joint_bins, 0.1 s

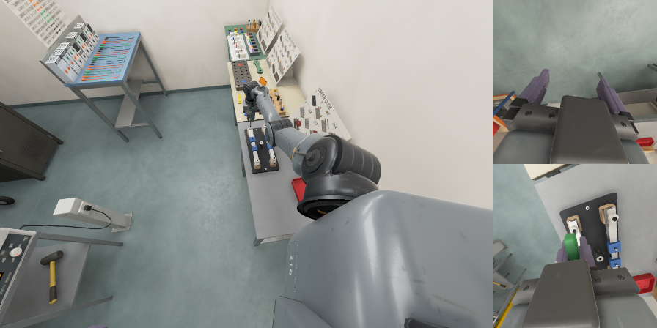R joints 22 43 56 39 -24 -85 34, 313 -807 1006, 0 -1 -100, -97 -24 0, 20. L joints 29 -2 14 76 -32 -106 20, 579 275 1051, 0 0 -100, 0 -100 0, 94. Torso joints 638. Base. Head -77 60. Camera 175 -65 1754, 11 -49 -87, -98 -22 0

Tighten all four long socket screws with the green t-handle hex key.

128 128 128 127 128 129 128 0 128 128 128 128 128 128 128 255 128 128 128 128 128 128
